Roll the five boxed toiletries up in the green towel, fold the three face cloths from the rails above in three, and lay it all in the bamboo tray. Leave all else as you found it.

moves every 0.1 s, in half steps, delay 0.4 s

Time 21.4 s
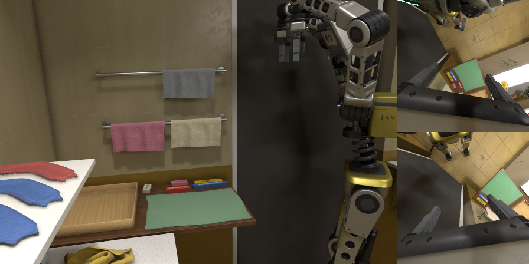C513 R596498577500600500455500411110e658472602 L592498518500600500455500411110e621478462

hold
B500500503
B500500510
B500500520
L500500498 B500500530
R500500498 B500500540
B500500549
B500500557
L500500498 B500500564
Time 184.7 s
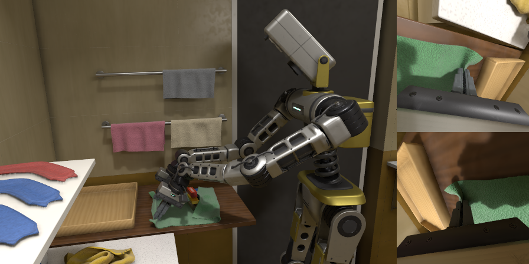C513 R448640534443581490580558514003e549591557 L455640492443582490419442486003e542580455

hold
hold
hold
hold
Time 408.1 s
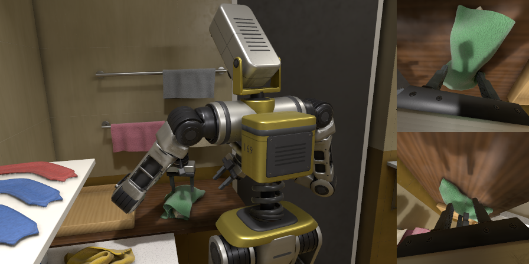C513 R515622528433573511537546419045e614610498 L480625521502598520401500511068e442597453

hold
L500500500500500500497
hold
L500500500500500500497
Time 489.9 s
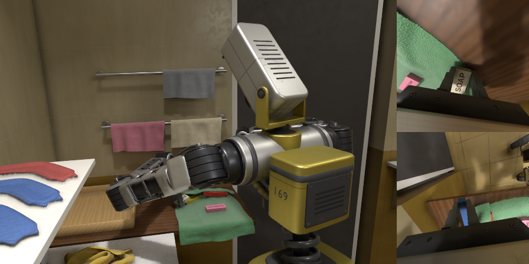C513 R541628557492598516517517403017e615567530 L474641521519597517433500574035e442590442

L503482478498508503500
L505484475494512506500
L507488476493516507500
L509490480494516508500
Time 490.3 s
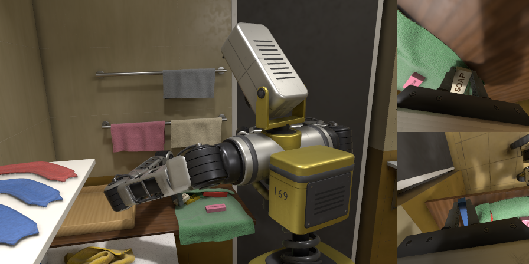C513 R541628557492598516517517403017e615567530 L474639519519597517433500574035e441590441

L510494482496512507500
L508496488498508503500
L504498493497506501500
hold
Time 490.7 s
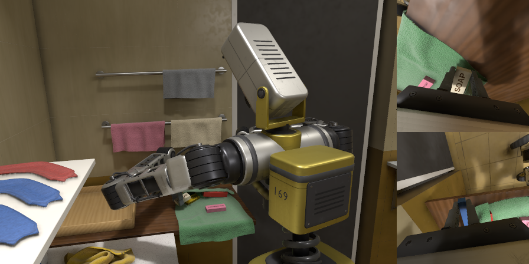C513 R541628557492598516517517403017e615567530 L475635513516598512441500581035e439587440

L500500500500500500500
hold
hold
hold
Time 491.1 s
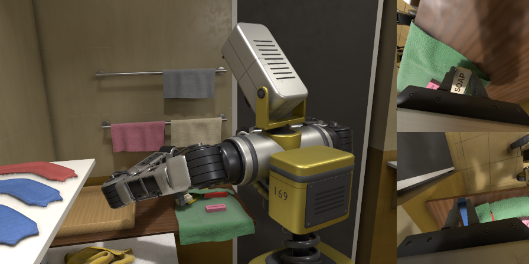C513 R541628557492598516517517403017e615567530 L476635511515599509445501583035e439587441

hold
hold
hold
hold
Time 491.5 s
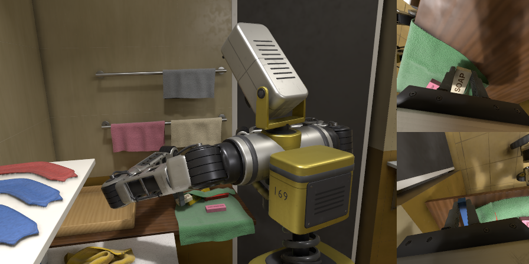C513 R541628557492598516517517403017e615567530 L476635511515598509445500583035e439587441

hold
hold
hold
hold
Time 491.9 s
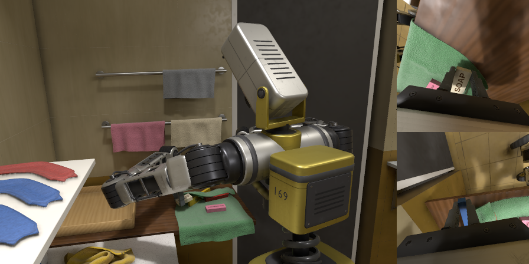C513 R541628557492598516517517403017e615567530 L476635511515598509445500583035e439587441

hold
hold
hold
hold
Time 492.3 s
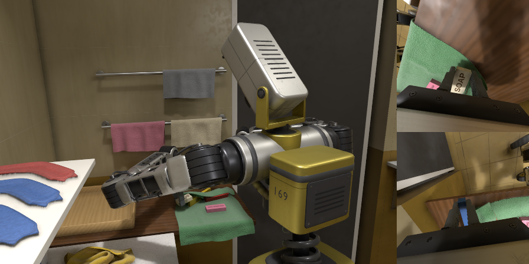C513 R541628557492598516517517403017e615567530 L476635511515598509445500583035e439587441

R499500487498500499500
R497500472497500498500
R493500457495500497500
R491502446493500496500
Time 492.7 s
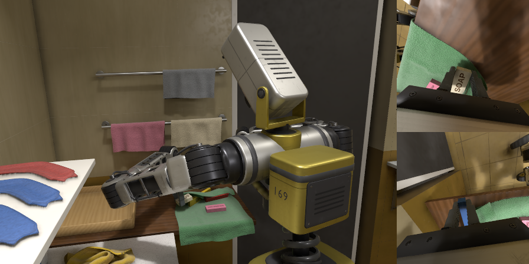C513 R541628557492598516517517403017e615567530 L476635511515598509445500583035e439587441

R489504437492500494500
R487504433490500493500
R483504433490500493500
R482504434492502494500
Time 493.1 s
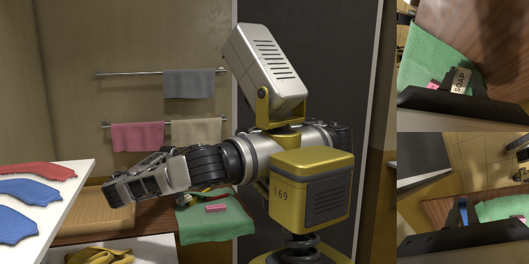C513 R540628549494599513517514402017e614568530 L476635511515598509445500583035e439587441

R478506432492500497500
R477510431494500498500
R474512434494500498500e470504501
R473512443493500500500
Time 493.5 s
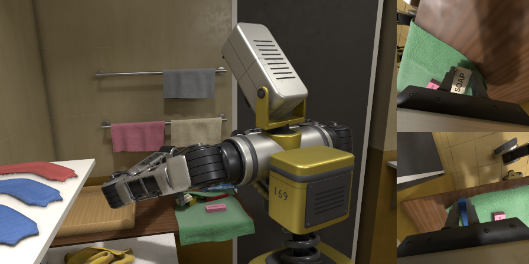C513 R537629535499600506517507402017e609569531 L476635511515598509445500583035e439587441

R472512459
R472516474496500499500
R475518488
R478518493
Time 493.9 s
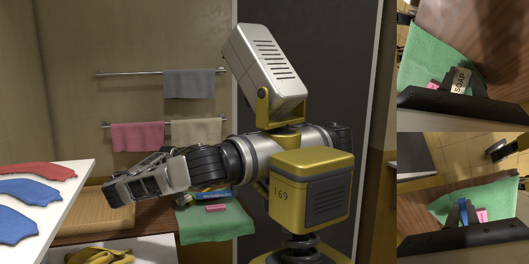C513 R532631522500600503517503402017e604571531 L476635511515598509445500583035e439587441

R486514495
R489508498
R493504500
R497502501
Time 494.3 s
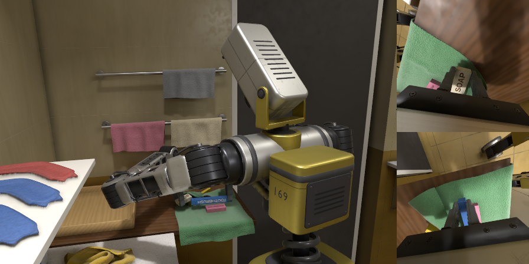C513 R526635517500600500517500401017e596573530 L476635511515598509445500583035e439587441

hold
hold
hold
hold
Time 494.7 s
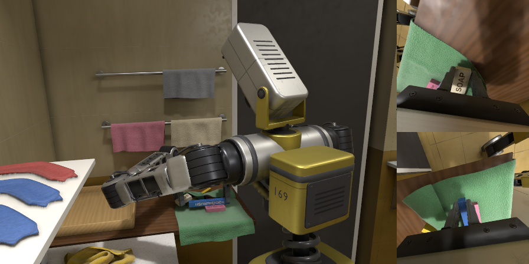C513 R524636517500600500518500402017e595574530 L476635511514598510444500583035e439587441

hold
hold
hold
hold
hold
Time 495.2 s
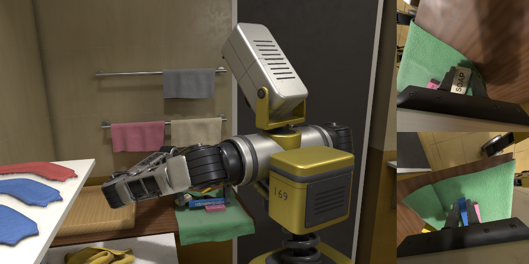C513 R524636517500600500518500402017e595574530 L476635511515598509445500583035e439587441

hold
hold
hold
hold
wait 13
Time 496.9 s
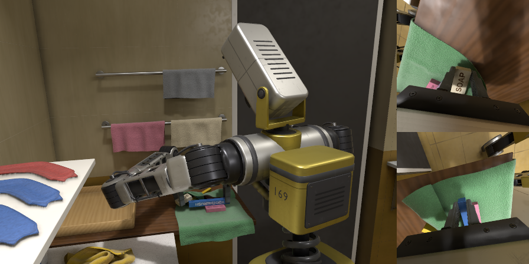C513 R524636517500600500518500402017e595574530 L476635511515598509444500583035e439587441

hold
hold
hold
hold
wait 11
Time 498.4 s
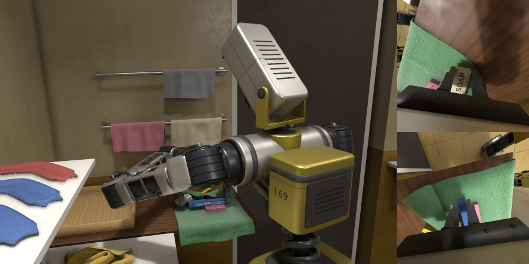C513 R524636517500600500518500402017e595574530 L476635511515598509444500583035e439587441

hold
hold
hold
hold
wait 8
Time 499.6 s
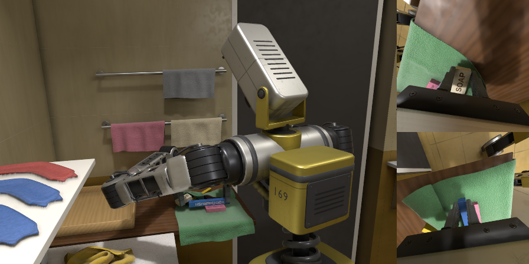C513 R524636517500600500518500402017e595574530 L476635511515598509444500583035e439587441

hold
hold
hold
hold
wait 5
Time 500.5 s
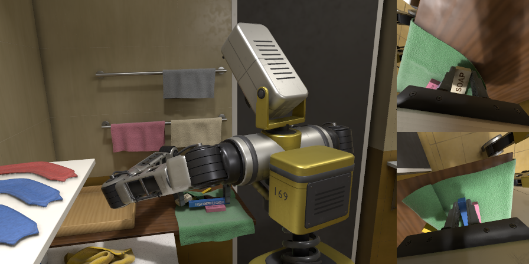C513 R524636517500600500518500402017e595574530 L476635511515598509445500583035e439587441

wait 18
R499504504
R499508509
R499512509
R499514504
R499516502502504501500
R499516502
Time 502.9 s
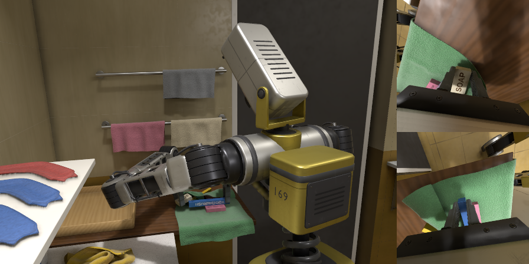C513 R524636517500600500518500402017e595574530 L476635511514598509444500583035e439587441

R500512500
R500510500
hold
hold
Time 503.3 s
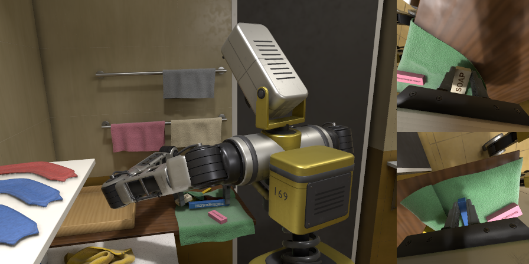C513 R524640518500600500517500401017e595576530 L476635511515598509445500583035e439587441

hold
hold
R500500500500500500500
hold
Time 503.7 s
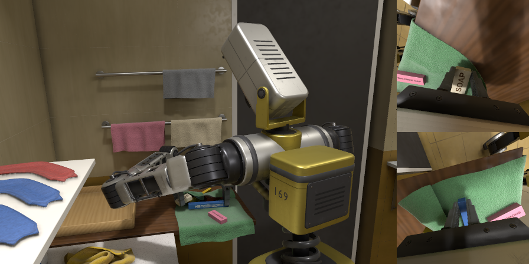C513 R524640518499600501516501401017e595576530 L476635511515598509445500583035e439587441

hold
hold
hold
R500500500
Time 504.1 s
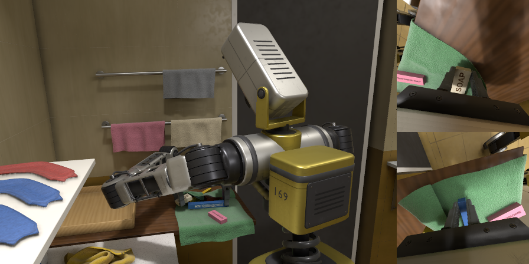C513 R524640519499600501516501401017e595576530 L476635511515598509445500583035e439587441

hold
hold
hold
R500500500500500500510
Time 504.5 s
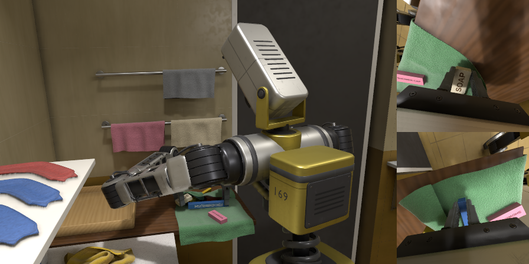C513 R524640519499600501516501401017e595576530 L476635511515598509445500583035e439587441

R500500500500500500507
hold
hold
hold
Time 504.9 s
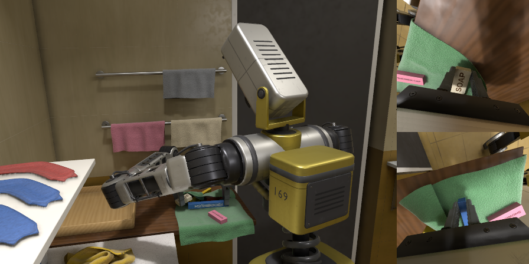C513 R524640519499600501516501401017e595576530 L476635511515598509445500583035e439587441

hold
hold
hold
hold
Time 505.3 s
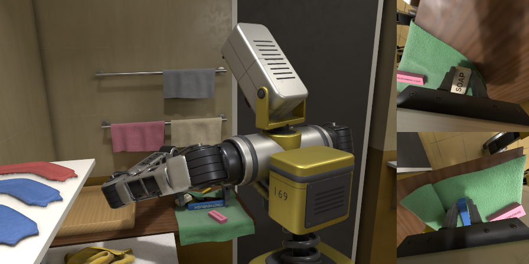C513 R524640519499600501516501401024e595576530 L476635511515598509445500583035e439587441

hold
hold
hold
hold
